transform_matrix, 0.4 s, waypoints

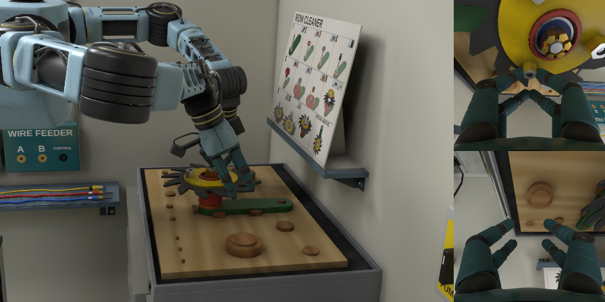R 450 -199 178, 42 0 -91, 0 100 0, 42, tips 19 -29 131, 19 29 131, -19 28 131, -19 -29 131. L 463 96 133, -1 38 -92, -100 -5 -1, 13, tips 19 15 131, 19 -14 131, -19 -5 128, -19 6 128. Base. Camera 217 -1198 563, 19 93 -30, 98 -19 4
right matrix: -0.906 0.001 0.422 0.450 0.000 1.000 -0.002 -0.199 -0.422 -0.002 -0.906 0.178; gripper: 0.042; thumb: 0.019 -0.029 0.131; index: 0.019 0.029 0.131; middle: -0.019 0.028 0.131; ring: -0.019 -0.029 0.131
left matrix: 0.051 -0.999 -0.011 0.463 -0.922 -0.052 0.384 0.096 -0.384 -0.010 -0.923 0.133; gripper: 0.013; thumb: 0.019 0.015 0.131; index: 0.019 -0.014 0.131; middle: -0.019 -0.005 0.128; ring: -0.019 0.006 0.128
base: 0.000 0.000 0.000

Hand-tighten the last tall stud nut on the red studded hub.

right gripper: 0.041; thumb: 0.019 -0.028 0.131; index: 0.019 0.029 0.130; middle: -0.019 0.029 0.131
left matrix: -0.719 -0.627 0.300 0.476 -0.578 0.779 0.244 0.090 -0.387 0.002 -0.922 0.133; gripper: 0.000; thumb: 0.018 0.003 0.126; index: 0.019 0.005 0.122; middle: -0.019 0.005 0.123; ring: -0.019 -0.005 0.123
